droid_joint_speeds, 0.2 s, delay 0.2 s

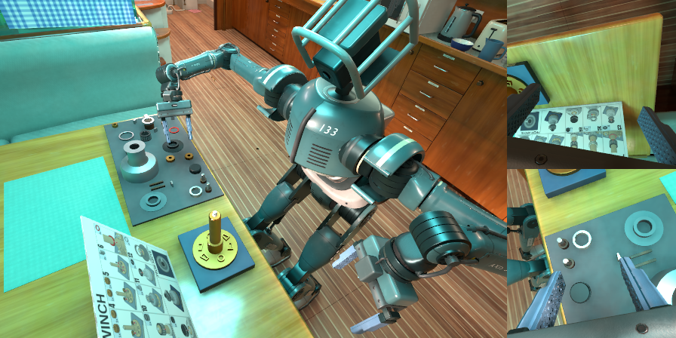R joints 86 91 -82 114 -59 73 -58, 375 -327 186, 13 56 -82, 98 -22 1, 62. L joints 88 100 -62 131 107 -89 4, 317 358 253, 29 -18 -94, 50 86 -1, 110. Torso joints 280. Base. Camera 631 415 772, -46 -57 -68, -83 56 9

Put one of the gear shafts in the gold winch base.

[-0.39, -0.09, -0.29, 0.33, -0.38, -0.59, -0.05, 0.61, 0.00, 0.00, 0.00, 0.00, 0.00, 0.00, 0.00, 0.00, 0.000, 0.000, 0.000, 0.00]
